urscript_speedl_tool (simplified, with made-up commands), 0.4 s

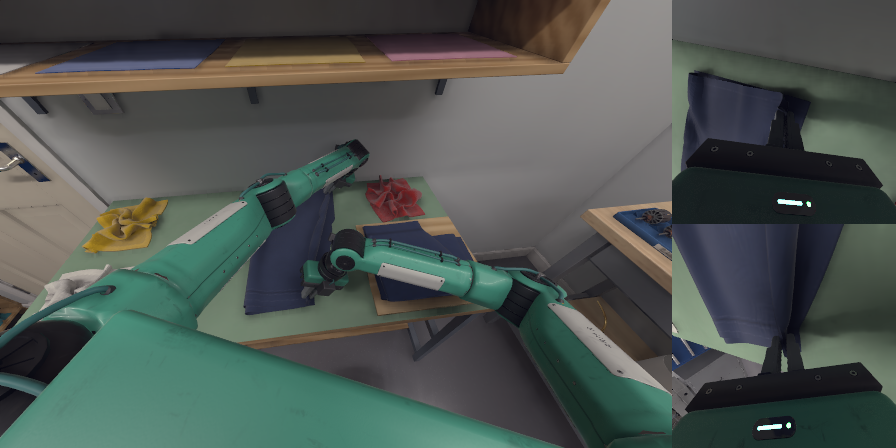R -76 581 266, -49 87 -8, 86 50 14, 9. L -35 581 700, -48 86 13, 87 46 18, 3. Base. Head 15 48. Camera 1430, 0 75 67, 100 0 0

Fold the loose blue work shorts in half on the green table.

right: speedl(in_tool([0.001, 0.000, 0.003, 0.00, 0.00, 0.00]), a=5)
right: rq_move(241)
left: speedl(in_tool([0.000, -0.002, 0.003, 0.00, 0.00, 0.00]), a=5)
left: rq_move(243)
set_base([0.000, 0.000, 0.000])
set_head([0.00, 0.00])
